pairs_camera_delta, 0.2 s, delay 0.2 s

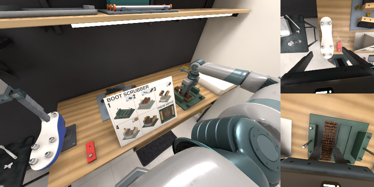R 367 10 779, -1 72 69, 85 -35 38, 44. L -402 116 314, 0 72 69, 82 -39 41, 128. Base. Camera 591, 0 -72 -69

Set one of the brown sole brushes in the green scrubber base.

R: position x=+0 y=+6 z=+5 rotation rx=+0.1 ry=+0.0 rz=+0.0 grip=-10 | L: position x=+0 y=+0 z=+0 | base forward=+0 left=+0 turn_left=+0.0
